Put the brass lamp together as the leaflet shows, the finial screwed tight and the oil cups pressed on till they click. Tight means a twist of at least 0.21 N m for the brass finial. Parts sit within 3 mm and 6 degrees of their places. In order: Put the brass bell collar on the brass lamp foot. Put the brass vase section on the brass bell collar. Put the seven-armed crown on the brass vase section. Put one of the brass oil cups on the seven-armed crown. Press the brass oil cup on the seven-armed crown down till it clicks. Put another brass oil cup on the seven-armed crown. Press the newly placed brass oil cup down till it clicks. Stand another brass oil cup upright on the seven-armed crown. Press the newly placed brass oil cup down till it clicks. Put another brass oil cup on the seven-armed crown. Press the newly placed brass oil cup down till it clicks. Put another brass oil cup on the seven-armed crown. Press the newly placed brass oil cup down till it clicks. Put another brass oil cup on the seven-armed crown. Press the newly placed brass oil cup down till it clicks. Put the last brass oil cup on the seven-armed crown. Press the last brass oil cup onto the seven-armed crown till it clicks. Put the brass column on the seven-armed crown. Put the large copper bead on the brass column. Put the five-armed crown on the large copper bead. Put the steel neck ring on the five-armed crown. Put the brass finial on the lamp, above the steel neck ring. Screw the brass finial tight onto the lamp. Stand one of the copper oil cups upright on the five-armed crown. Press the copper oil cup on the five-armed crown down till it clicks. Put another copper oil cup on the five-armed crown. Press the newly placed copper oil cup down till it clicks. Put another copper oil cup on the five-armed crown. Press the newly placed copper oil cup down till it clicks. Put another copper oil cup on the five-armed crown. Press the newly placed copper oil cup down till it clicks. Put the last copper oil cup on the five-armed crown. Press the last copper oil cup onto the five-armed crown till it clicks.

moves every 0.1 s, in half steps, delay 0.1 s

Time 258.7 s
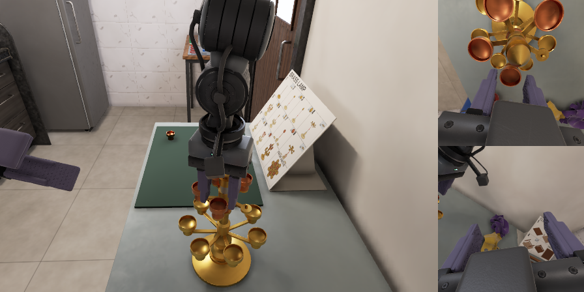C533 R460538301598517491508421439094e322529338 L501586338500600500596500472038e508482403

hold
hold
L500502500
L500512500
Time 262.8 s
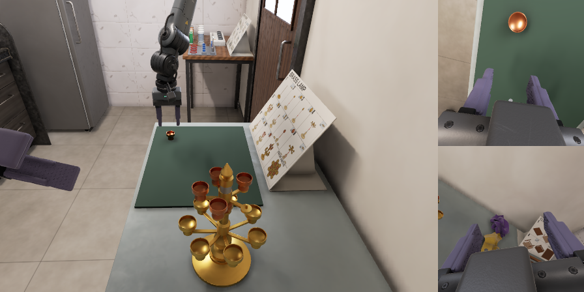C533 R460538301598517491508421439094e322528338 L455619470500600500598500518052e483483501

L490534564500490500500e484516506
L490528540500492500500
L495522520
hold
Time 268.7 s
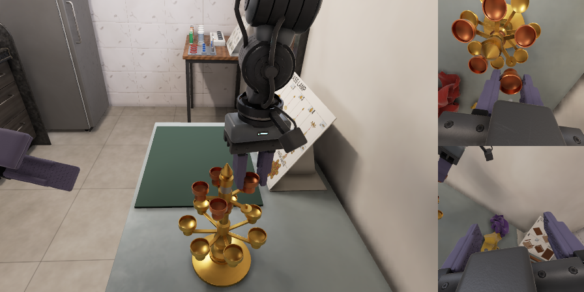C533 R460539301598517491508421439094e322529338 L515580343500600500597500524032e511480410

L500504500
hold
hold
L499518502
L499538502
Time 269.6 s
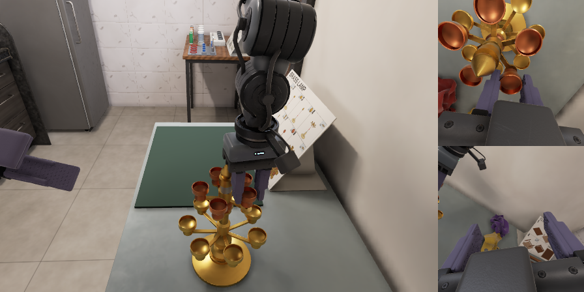C533 R460538301598517491508421439094e322529338 L514589344500600500597500524032e509486408

L500508500
hold
hold
L499502502500500500510
L499502502500500500509
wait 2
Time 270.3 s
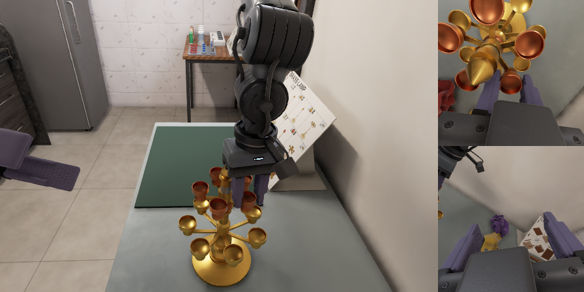C533 R460539301598517491508421439094e322529338 L515590344500600500597500524032e509486408

hold
hold
L501498498
L500482500
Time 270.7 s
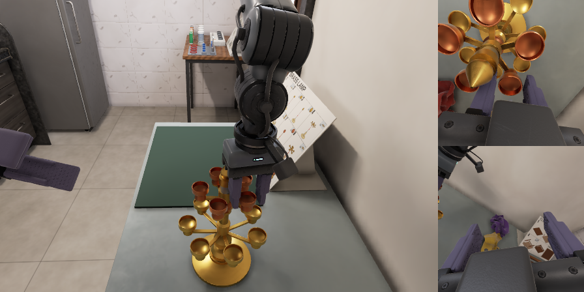C533 R460538301598517491508421439094e322529338 L515591344500600500597500524041e509486408

L500468500
L500476500
L500490500
hold
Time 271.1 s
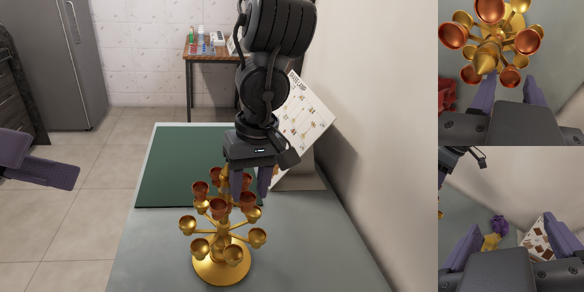C533 R460538301598517491508421439094e322529338 L514586344500600500597500524041e510484409

L501498498
L500500500500500500476
L500500500
L500500500
hold
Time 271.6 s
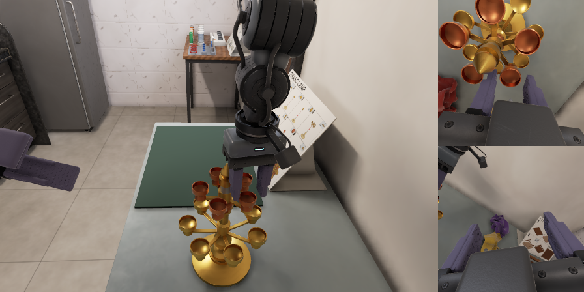C533 R460539301598517491508421439094e322529338 L515586344500600500597500524041e510484409

hold
hold
hold
hold
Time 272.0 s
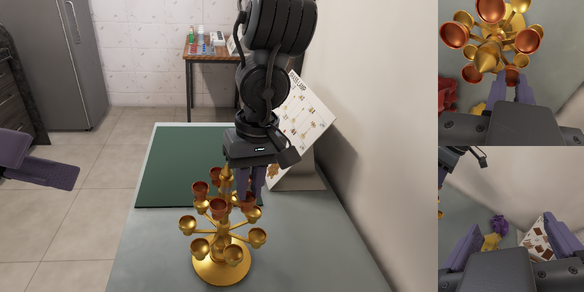C533 R460538301598517491508421439094e322529338 L515586344500600500597500524017e510484409

L500502500
L500512500
L500520500
L497520501
L499522502
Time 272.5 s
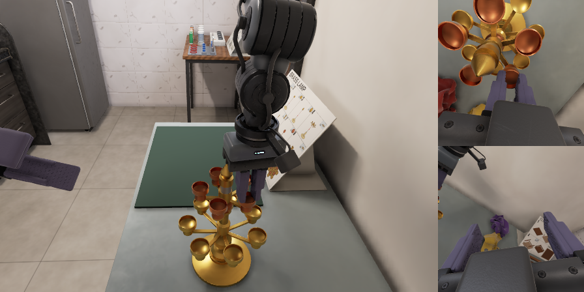C533 R460538301598517491508421439094e322528338 L515587344500600500597500524017e509485409

hold
L499522502
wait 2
L499494502
L499464502500500500540
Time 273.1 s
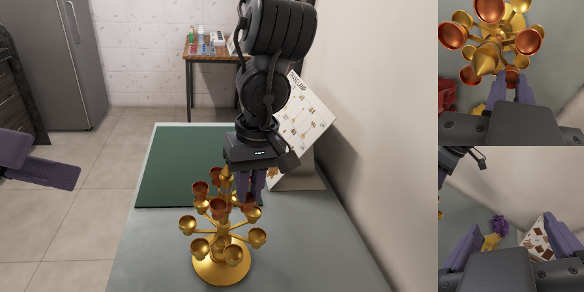C533 R460539301598517491508421439094e322529338 L514587344500600500597500524017e509484409

L505424509500500500540
L510404520500500500540
L514412544500500500540e528432553
L519430567500500500540e527422564
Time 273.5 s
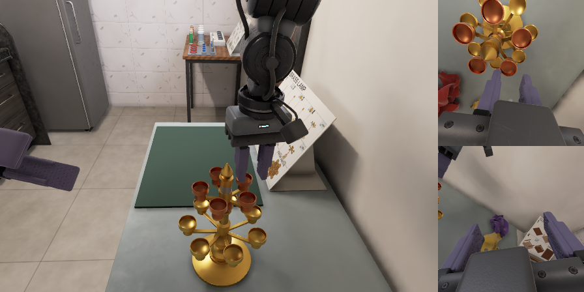C533 R460538301598517491508421439094e322529338 L516571347500600500597500524045e515473417

L521454585500500500540e521440577
L520478598502500501532e512466590
L514500604e504490597
L513512602e498496597
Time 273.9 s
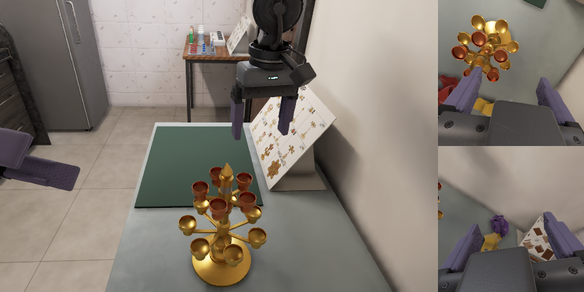C533 R460538301598517491508421439094e322528338 L520562367500600500597500524094e518464437

L512518592
L509514575
L505508554
L504502533
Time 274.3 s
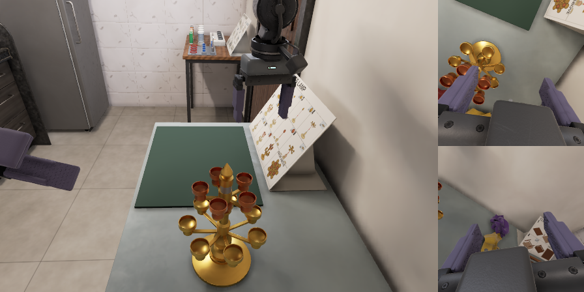C533 R460538301598517491508421439094e322529338 L523566386500600500597500524094e516465452

L502500514
hold
hold
hold
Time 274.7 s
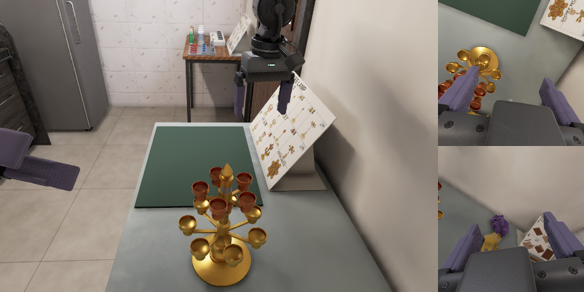C533 R460538301598517491508421439094e322529338 L523566388500600500597500524094e516464454

hold
hold
hold
hold
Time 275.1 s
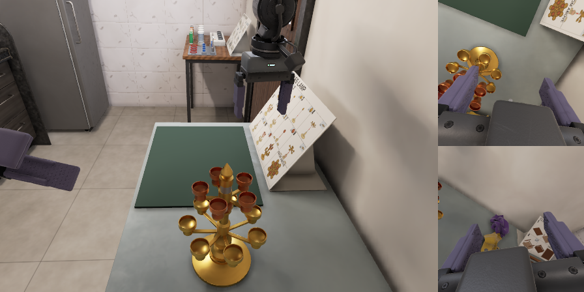C533 R460538301598517491508421439094e322529338 L523566388500600500597500524094e516464454

hold
hold
hold
hold
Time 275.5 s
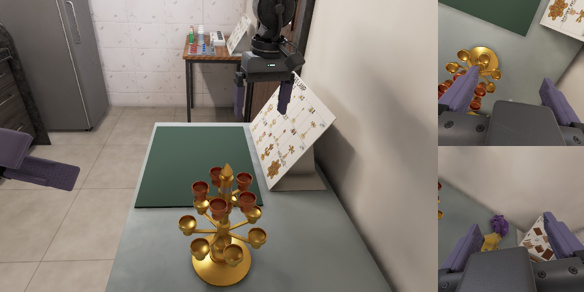C533 R460538301598517491508421439094e322529338 L523566388500600500597500524094e516464454

done
